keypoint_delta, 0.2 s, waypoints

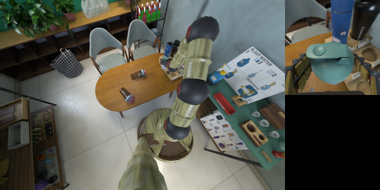R 257 831 715, 0 63 78, 100 0 -1, 92. Camera 1059, 0 93 36, 100 0 0

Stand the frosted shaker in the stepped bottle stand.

R542502485513500503495500497
